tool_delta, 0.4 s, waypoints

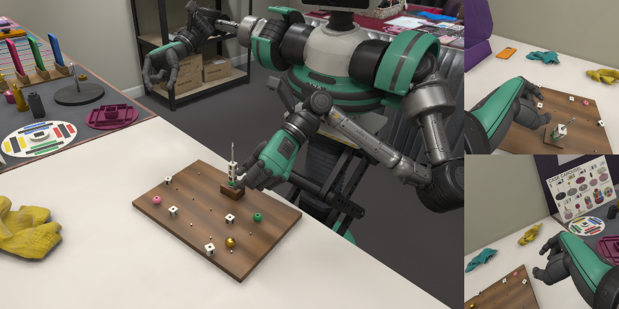R -181 341 799, 5 57 -82, -100 -1 -7, 18, tips 15 24 124, 15 70 125, 7 43 75, -10 40 66, -21 39 60. L 16 449 561, -68 73 12, 17 0 99, 18, tips 15 -24 125, 15 -70 125, 6 -43 74, -10 -40 66, -22 -39 59. Camera 557, 0 57 82, 100 0 0

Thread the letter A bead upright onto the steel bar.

R500500500500500500501t500500500i500500500m500500500r500500500l501500500 L488429525530480462499t500500500i500500500m500500500r500500500l500500500
